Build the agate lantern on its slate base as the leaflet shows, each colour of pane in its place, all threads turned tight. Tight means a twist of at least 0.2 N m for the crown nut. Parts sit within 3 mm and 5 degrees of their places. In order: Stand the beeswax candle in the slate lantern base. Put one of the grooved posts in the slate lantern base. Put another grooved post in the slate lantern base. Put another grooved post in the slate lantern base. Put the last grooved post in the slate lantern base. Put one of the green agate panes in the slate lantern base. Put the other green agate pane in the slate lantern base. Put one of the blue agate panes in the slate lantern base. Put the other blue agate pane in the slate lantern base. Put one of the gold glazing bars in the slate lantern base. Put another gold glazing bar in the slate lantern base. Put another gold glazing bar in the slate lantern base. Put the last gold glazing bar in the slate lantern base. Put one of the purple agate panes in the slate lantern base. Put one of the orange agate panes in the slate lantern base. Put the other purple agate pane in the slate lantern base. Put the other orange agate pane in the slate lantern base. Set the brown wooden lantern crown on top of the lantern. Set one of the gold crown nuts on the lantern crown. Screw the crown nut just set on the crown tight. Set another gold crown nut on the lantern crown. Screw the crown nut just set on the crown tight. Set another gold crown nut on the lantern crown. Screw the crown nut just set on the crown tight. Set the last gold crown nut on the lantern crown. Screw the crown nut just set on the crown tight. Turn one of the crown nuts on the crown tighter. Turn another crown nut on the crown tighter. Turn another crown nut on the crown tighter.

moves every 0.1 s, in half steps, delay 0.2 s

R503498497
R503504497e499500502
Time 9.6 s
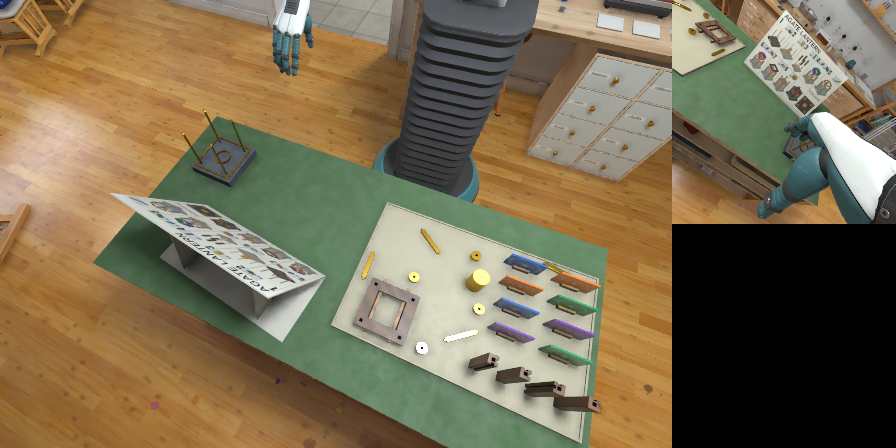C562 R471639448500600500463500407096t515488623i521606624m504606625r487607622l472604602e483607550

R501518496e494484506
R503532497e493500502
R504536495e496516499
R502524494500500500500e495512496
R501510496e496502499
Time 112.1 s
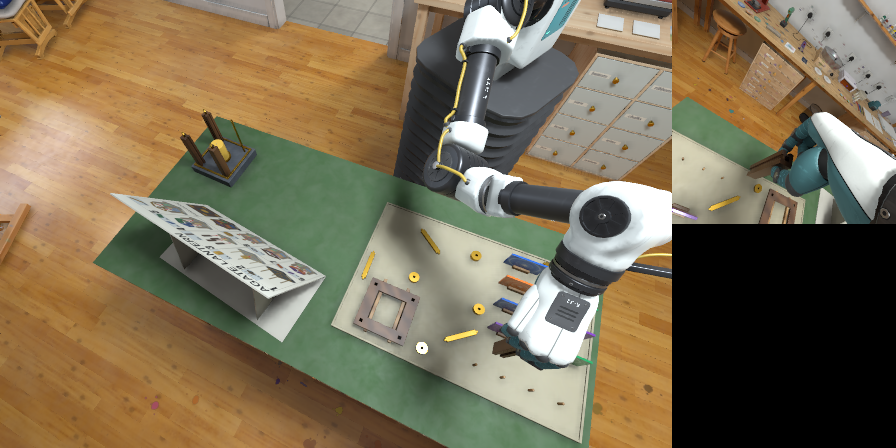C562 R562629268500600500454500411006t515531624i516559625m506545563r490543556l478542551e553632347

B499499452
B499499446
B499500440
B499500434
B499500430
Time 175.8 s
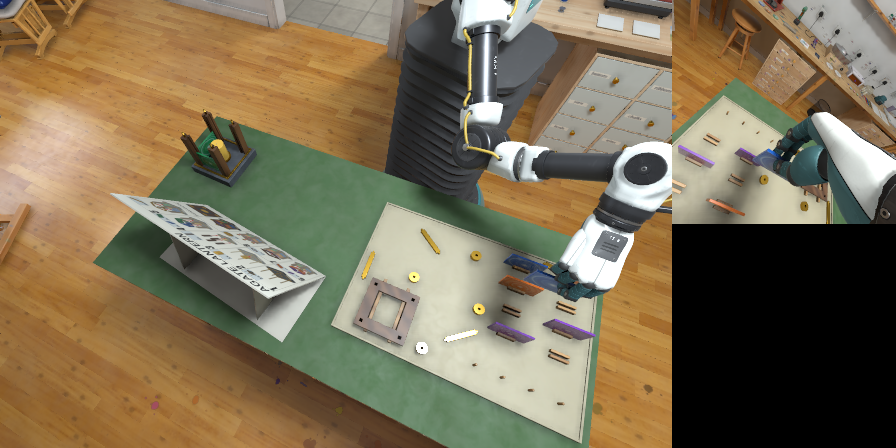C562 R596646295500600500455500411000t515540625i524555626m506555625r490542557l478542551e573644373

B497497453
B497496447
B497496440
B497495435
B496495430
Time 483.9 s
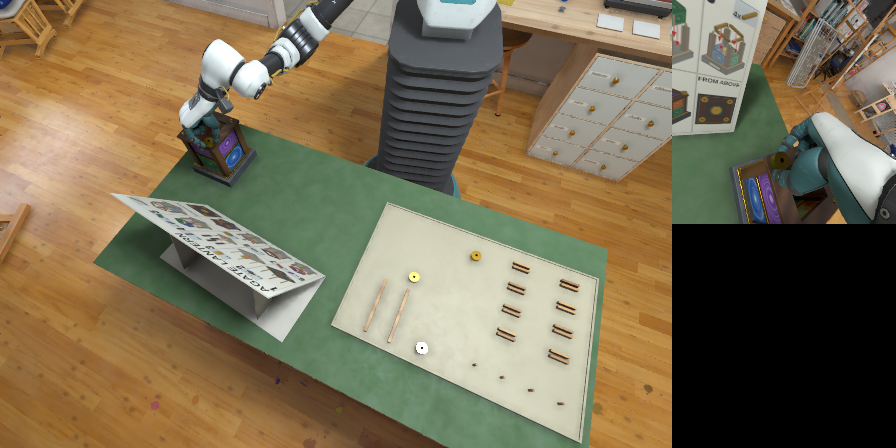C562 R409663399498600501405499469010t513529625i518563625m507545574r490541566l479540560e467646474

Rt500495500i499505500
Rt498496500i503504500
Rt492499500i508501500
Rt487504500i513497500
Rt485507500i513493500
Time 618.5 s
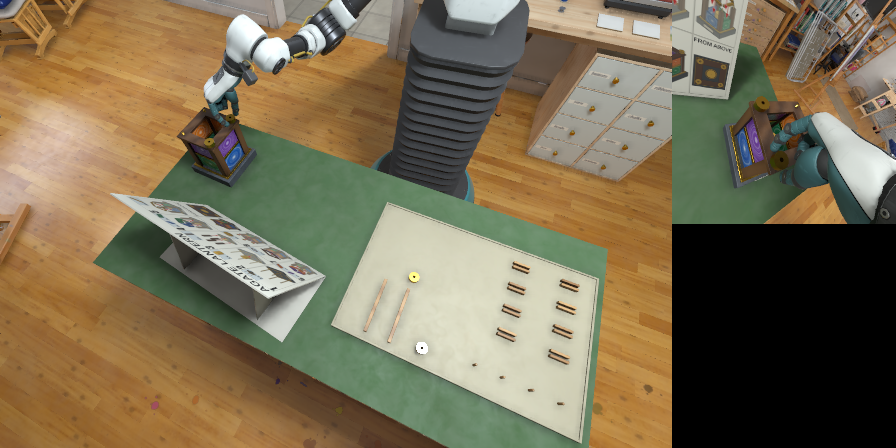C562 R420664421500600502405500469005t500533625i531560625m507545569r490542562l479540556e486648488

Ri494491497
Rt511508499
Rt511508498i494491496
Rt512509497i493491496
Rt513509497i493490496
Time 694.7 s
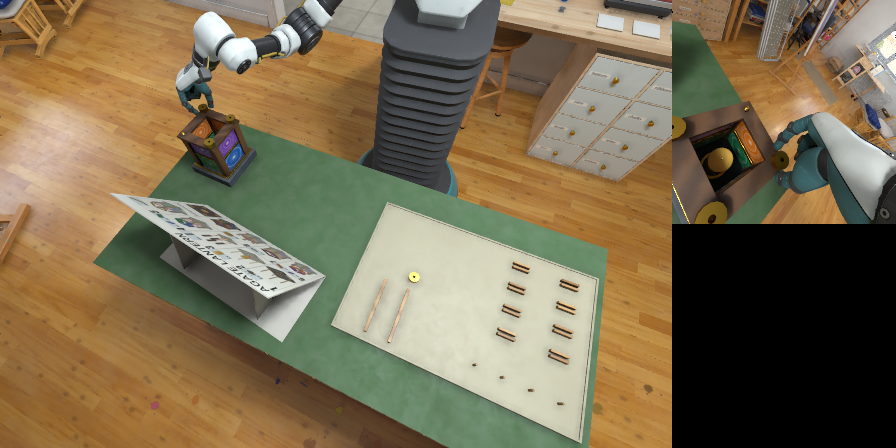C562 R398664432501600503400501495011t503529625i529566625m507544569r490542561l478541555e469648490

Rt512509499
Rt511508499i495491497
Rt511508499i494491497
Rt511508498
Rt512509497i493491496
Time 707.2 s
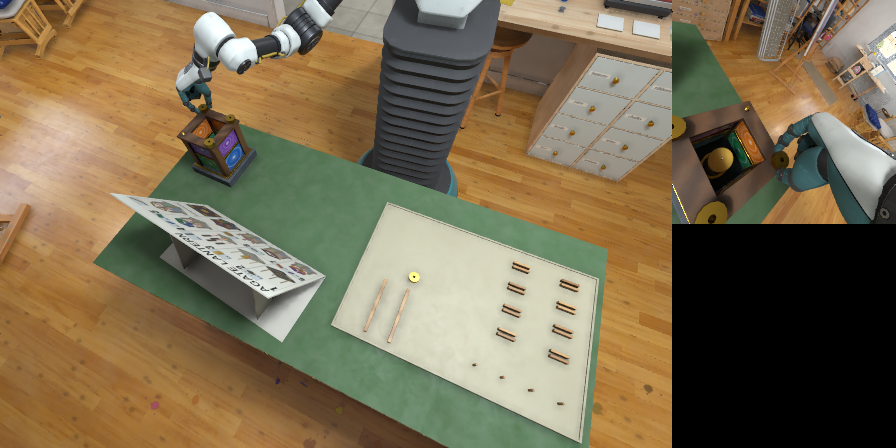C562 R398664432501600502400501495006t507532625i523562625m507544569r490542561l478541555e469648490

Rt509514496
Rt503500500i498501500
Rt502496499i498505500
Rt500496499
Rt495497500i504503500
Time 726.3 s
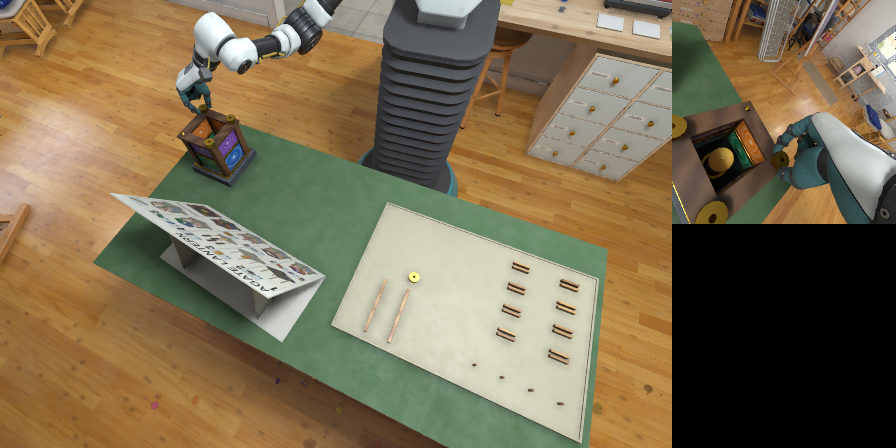C562 R398664431501600502400501495003t504535624i525561625m506545569r490541562l479540557e469648490

Rt498495500i502505500
Rt498496500i503505500
Rt497499500i503501500
Rt497502500i504498500
Rt496503500i504497500
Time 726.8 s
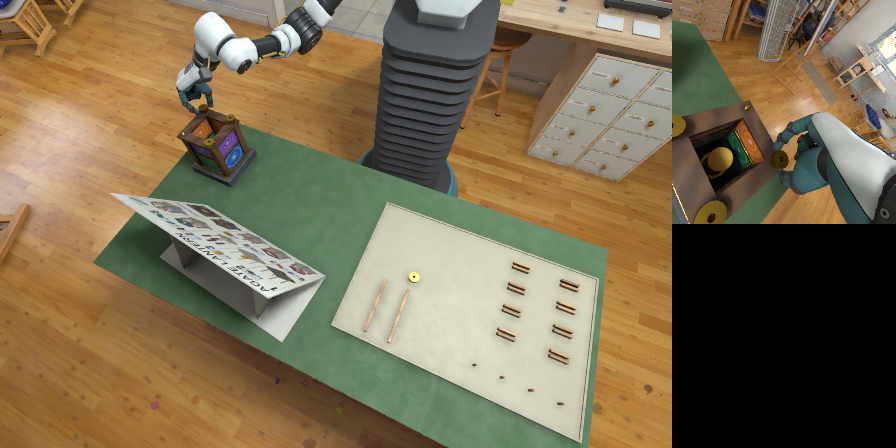C562 R398664432501600502400501495010t503530624i528565625m506545569r490541562l479540557e469648490

Rt498504500i502496499
Rt502506500i498494499
Rt508510500i494490498
Rt511512499i493488497
Rt511507500i495491498
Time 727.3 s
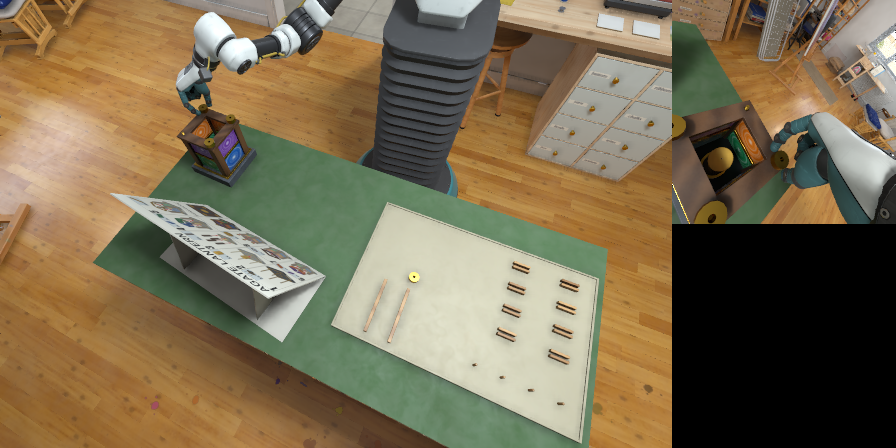C562 R398664432501600502400501495002t500536624i530560624m506545569r490541562l479540557e469648490

hold
Ri496492497
hold
Rt509507499i495492497
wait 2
Rt510507499
Ri497492497
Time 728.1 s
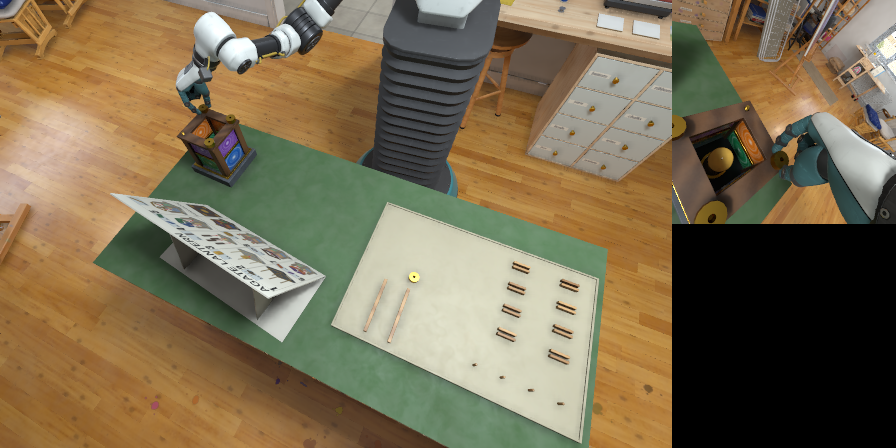C562 R398664432501600502400501495001t503536624i527560625m506545569r490541562l479540557e469648490

Rt507509499i497491497
Rt502503499i500497498
Rt497497500i503503500
Rt497496500i503504500
Rt502494500i499506500
Rt508493500i493507500
Rt513493500i488506500
Rt501500500i499500500
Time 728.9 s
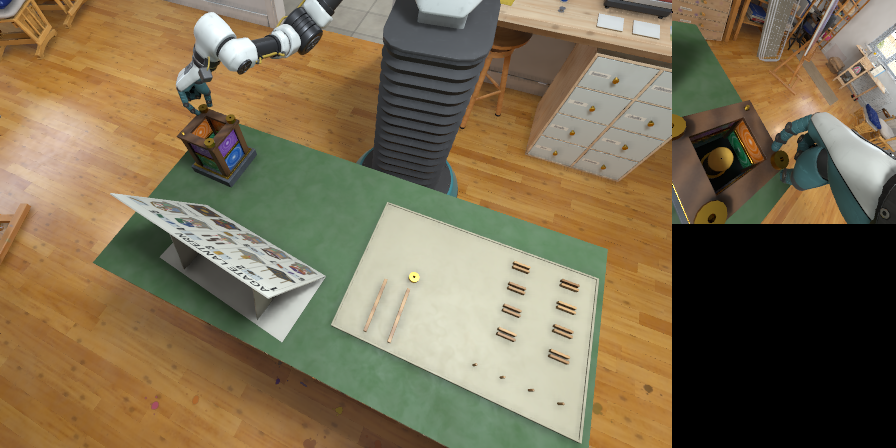C562 R399664432501600502400501495007t501532624i529564625m506545569r490541562l479540557e469648490

Rt499500500i500499500m500500501
Rt504498500i495500500m500499505r500499503l500500502
Rt508496500l500499503
Rt507507500m500499504r500499503
Rt503506500i498498500
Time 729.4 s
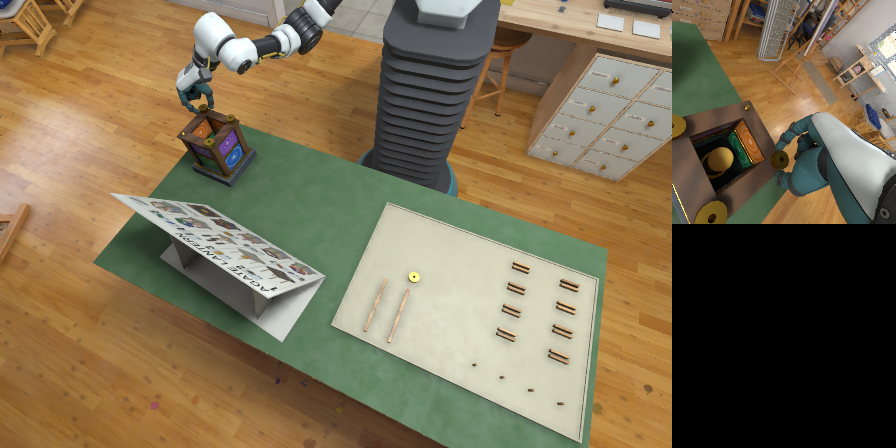C562 R399664432501600502400501495013t508528624i522568625m506544570r490541563l479540557e469648490

Ri499497500
Rt500499499
Ri499496500
Rt500502499i500499500
Rt502519495i502485496m500500498r500500499l500500499
Rt504533487i505472488m500500497r500500497l501500497
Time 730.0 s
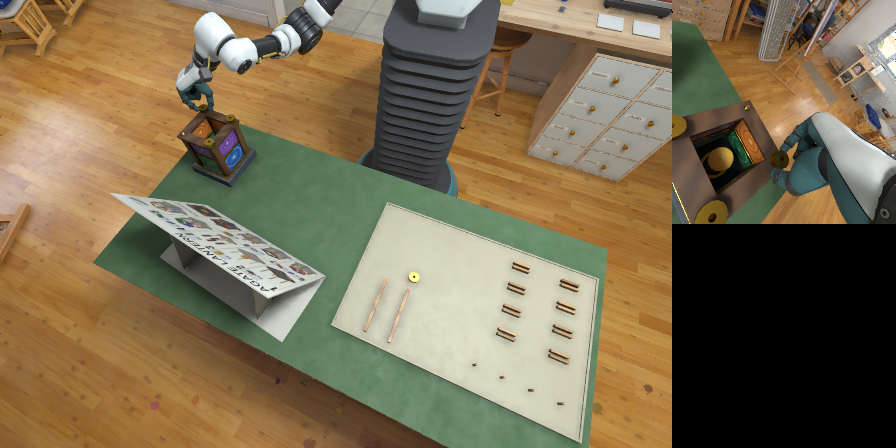C562 R398664432501600502400501495011t515529624i515566625m506543574r490540566l479539560e469648490

Rt505540481i507465482m500500497
Rm500500497r500500497
Rm500500497r500500497l501501497
Rm500500497
Rm500500497r500500497
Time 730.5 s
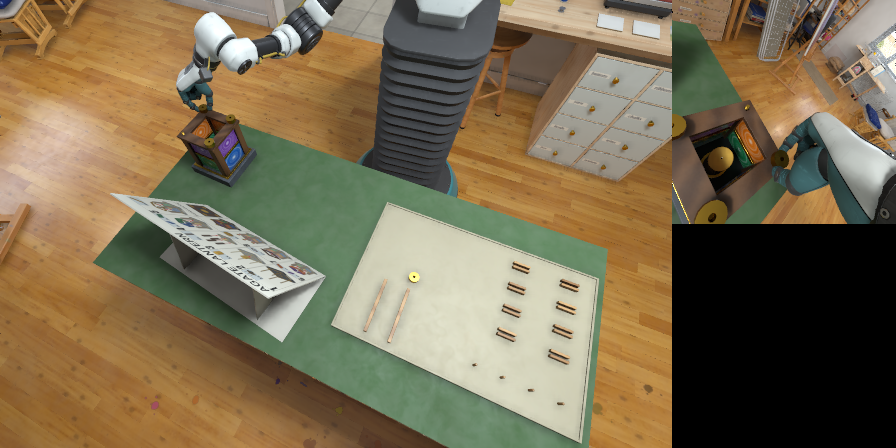C562 R399664432501600502400501495007t514532624i516564625m506543570r490540563l479539557e469648490

Rm500500497r500500497l500500498
hold
Rm500500497r500501498l500500498
hold
hold
Rm500501498r499501499l500501499
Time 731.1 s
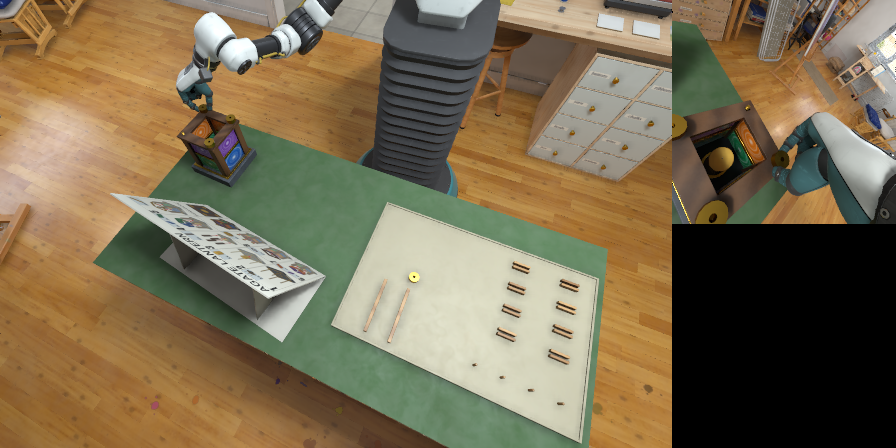C562 R399664432501600502400501495007t513532624i515564625m506544566r490540558l479540553e469648490

hold
hold
Rr500501499l500501499
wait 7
R504496501
hold
hold
hold
hold
hold
hold
R502494501500504500500
R502494501500506500500
R504496501499508502500
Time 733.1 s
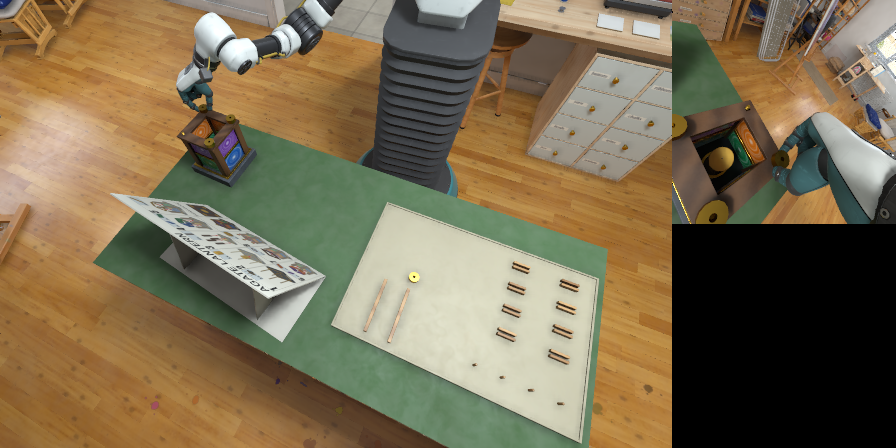C562 R399664432501600502400501495007t513532624i515564625m507545563r490542556l478542551e469648490

R503496503499508502500
R503496503500508500500
R503494503500508500500
R504494501500508500500
R504496501500508500500
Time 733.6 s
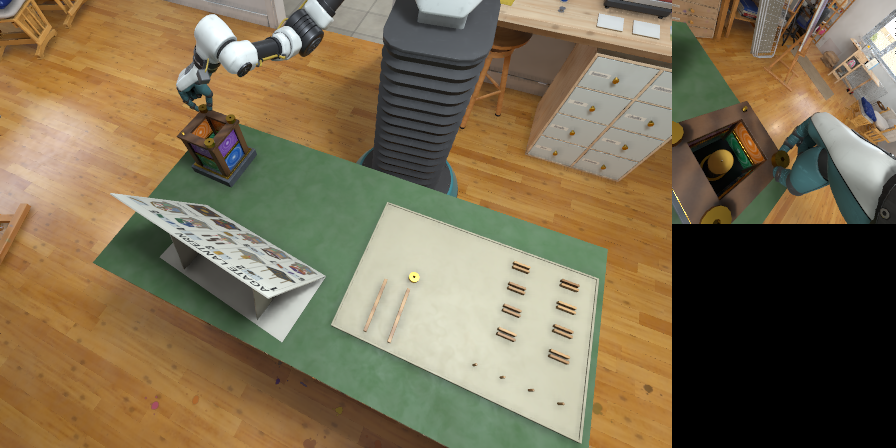C562 R399664431501600502400500501007t512532624i515564625m507545563r490542556l478542551e470648488

R503494503500508500500
R503494503
R503496503502504501500
hold
R503494503500504500500t510538481r500501499
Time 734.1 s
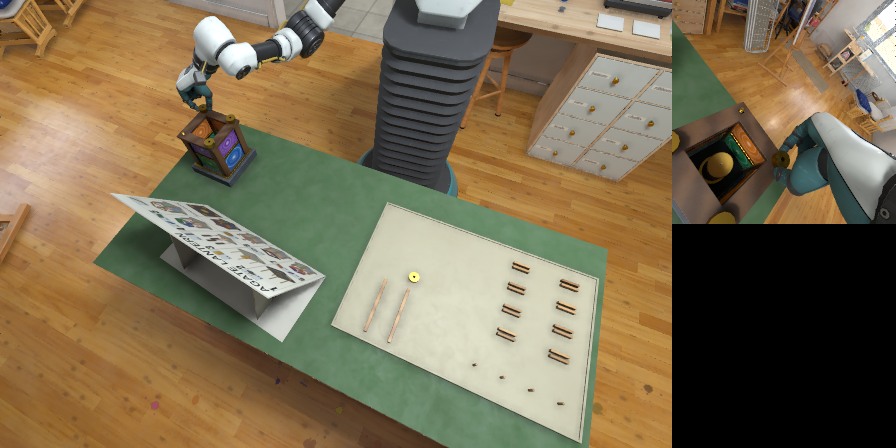C562 R399664431501600502400501508007t511532624i516564625m507545563r490542556l478542551e471648486

hold
hold
R503496503500504500500
hold
R503494503499504502500
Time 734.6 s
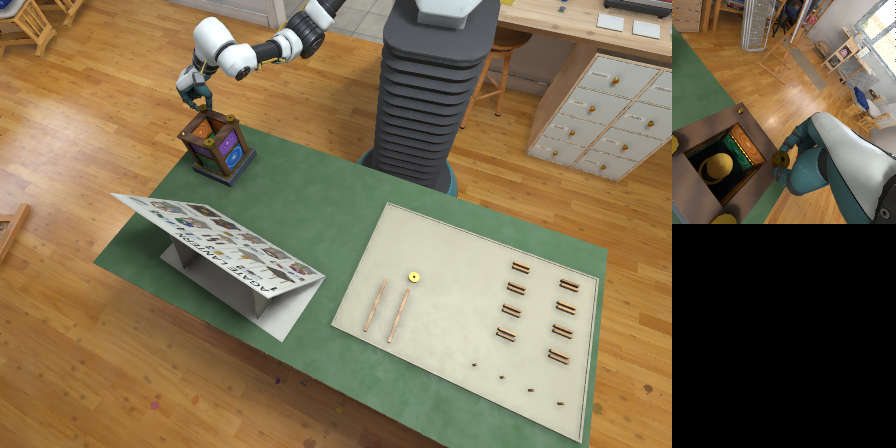C562 R399664431501600502400501510007t511532624i516564625m507545563r490543556l478542551e471648485

hold
R503496503500504500500
hold
Rt511538481i506466483
R503494503502504501500
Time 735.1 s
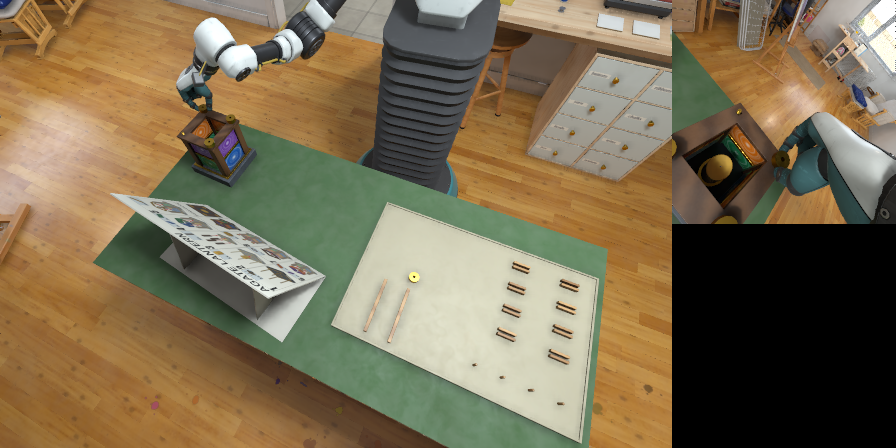C562 R399664431501600502401500513007t511532624i516564625m507545563r490543556l478542551e471648485

hold
R504496501500504500500
hold
hold
R503496503500504500500
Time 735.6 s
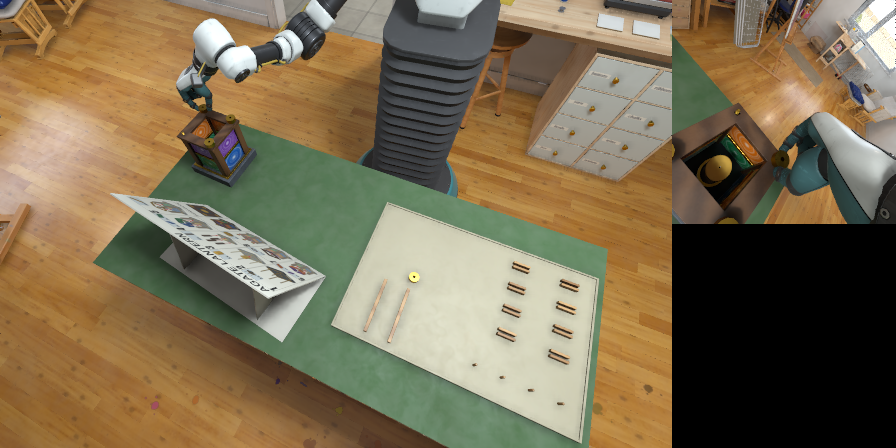C562 R399664431501600502401500515007t512532624i516564625m507545563r490543556l478542551e471647483

R504496501500500500500
hold
hold
Rt511538481
hold
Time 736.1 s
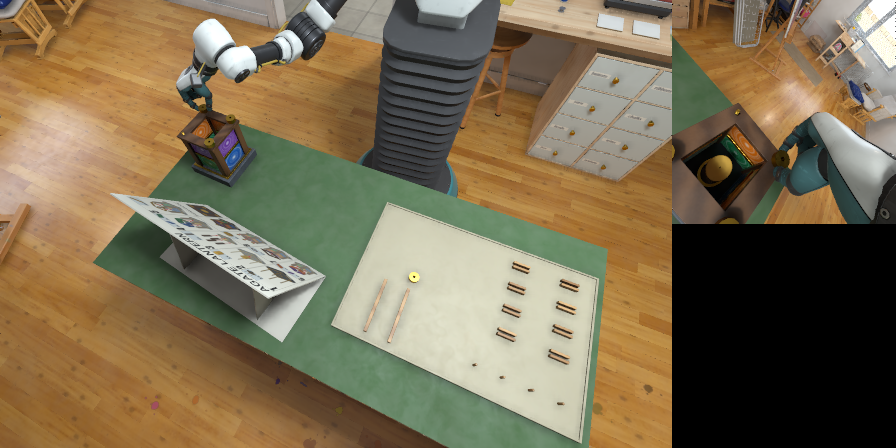C562 R399664431501600502401500515007t512532624i516564625m507545563r490543556l478542551e471647483

Rt509530487i504473488
Rt503511497i501490497
Rt500499500i500501500
Rt500497500i500503500
Rt500495500i500504500
Rt502485500i500511500m500499505r500498504l500499504
Rt502488500i499512500m500498507r500499503l500499503
Rt502492500i499505500m500498508r500498507l501498506
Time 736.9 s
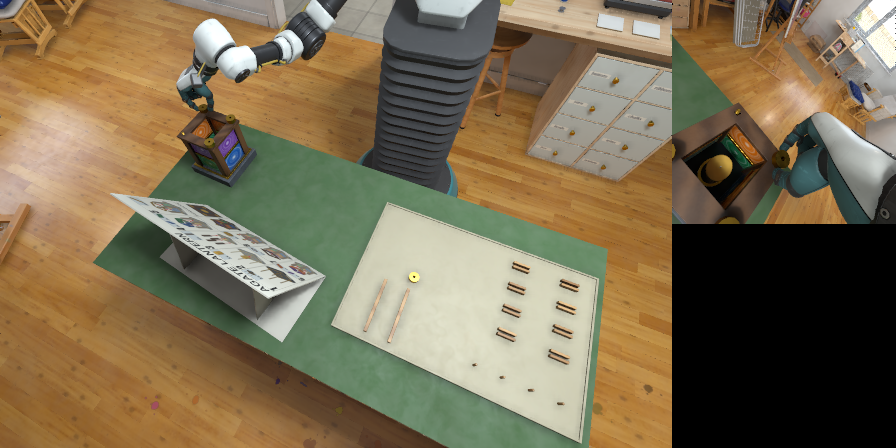C562 R399664431501600502401501515013t512528624i516569625m507545563r490543556l478542551e472647483

Ri499499500m500500506r500499504l500499503
Rt501500500m500501505
Rr500500502l500500502
Rr500500502
Rr500500502
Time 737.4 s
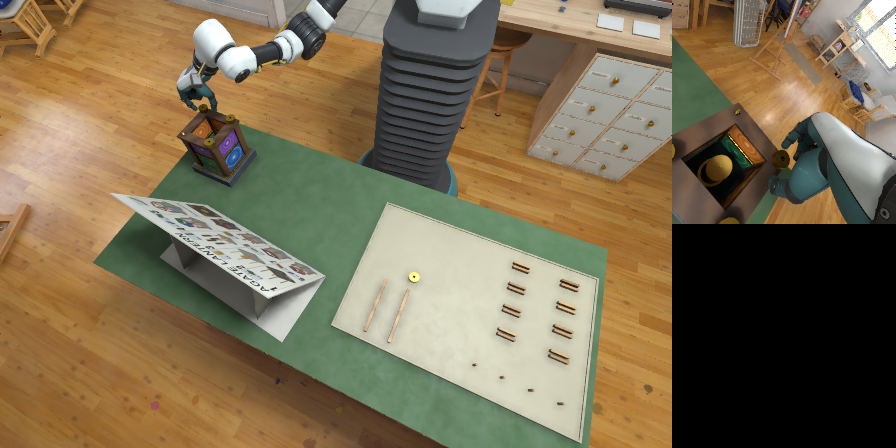C562 R399664431501600502401501516026t514518624i515575625m507543573r490540562l478539556e472647483

Rr500500502l501500502
Rr500500502
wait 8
R502496501500496500500
R502496501500492500500
R503496503500490500500
R503496503500490500500
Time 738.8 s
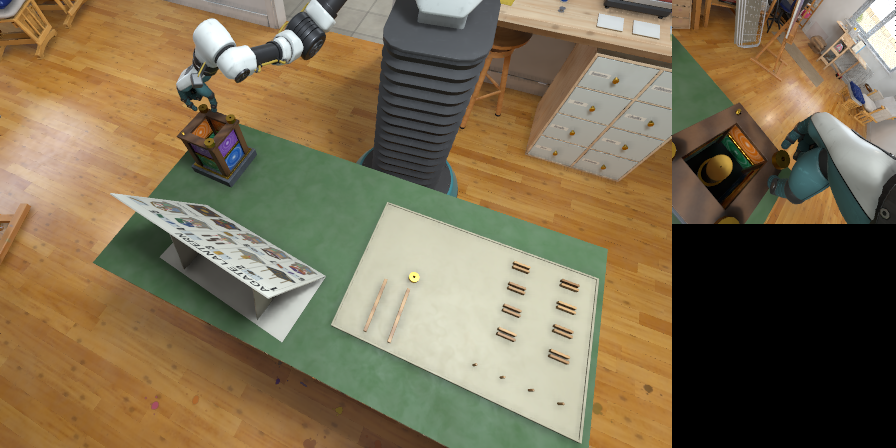C562 R399664431501600502401501514026t515518624i515575625m507543574r490540566l479539559e471647483

R504496501500490500500
R502494501500490500500
R502496501500490500500
R502496501500490500500
R504496501498490499500
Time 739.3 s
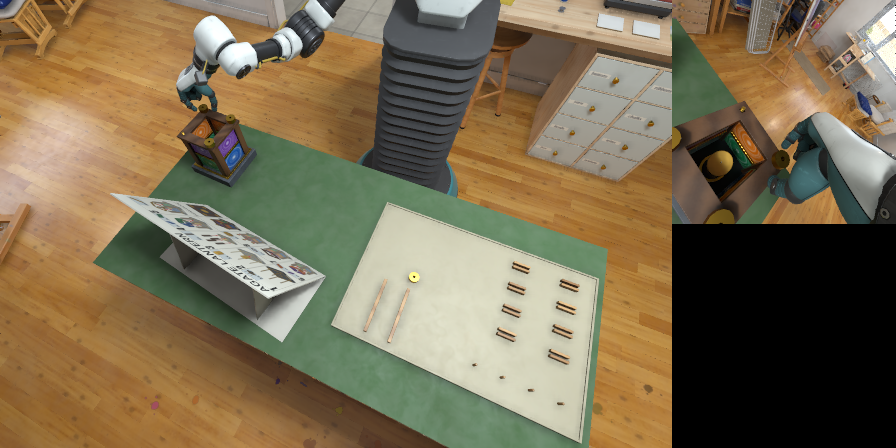C562 R399664431501600503400501504026t515518624i515575625m507543574r490540566l479539559e470648486

R504494501498490499500
R503496503500490500500
R501496502500492500500
R502496501
R502496501499498502500
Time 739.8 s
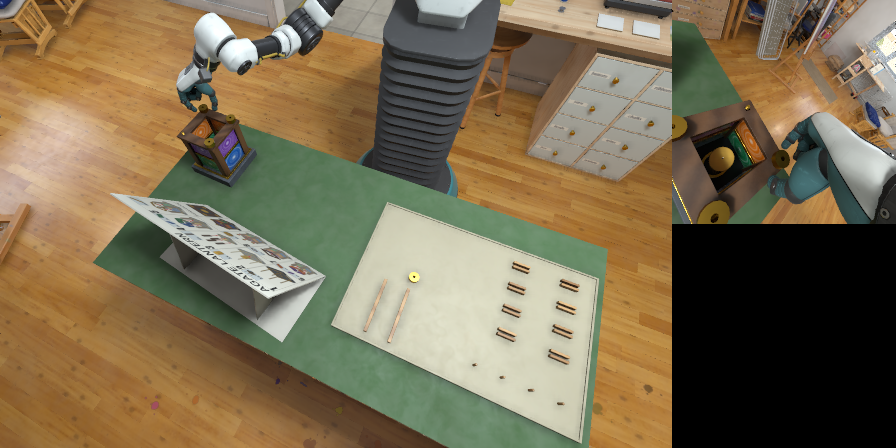C562 R399664432501600503400501495026t515518624i515575625m507543574r490540566l479539559e469648490

R504496501
hold
Rt500503500i500497500
Rt501504500i501496500
Rt500503500i500498500
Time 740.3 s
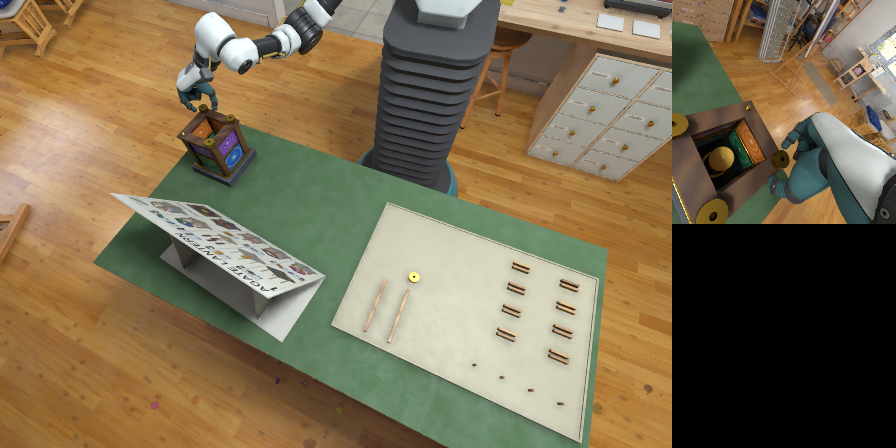C562 R399664432500600502400500494026t515518624i515575625m507543574r490540566l479539559e469648491

Rt500503500i500497500
R502492501t500499500i500501500
R502468501t500503500i500496500m500500499r500500499
R502442501t500499500i500501500m499500500r499500500
R504434501r500500501
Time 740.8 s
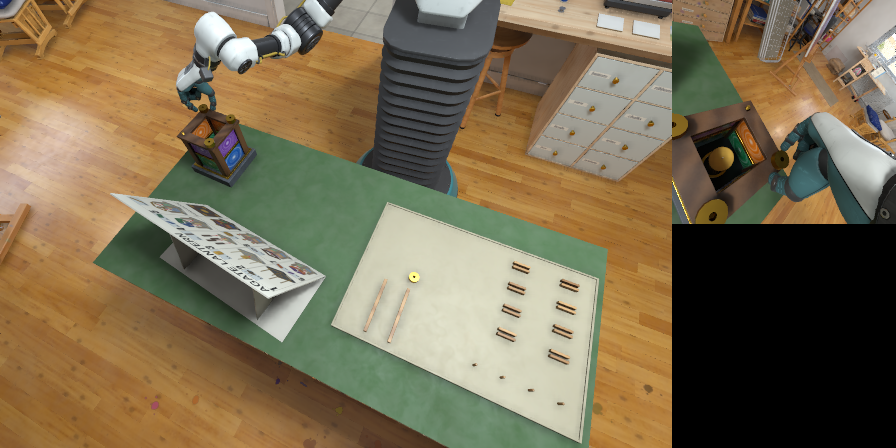C562 R399663432500600502400501494021t515522624i515572625m507543574r490540566l479539559e469648490

R504442501m500500501r500500501
R504464501
hold
hold
hold
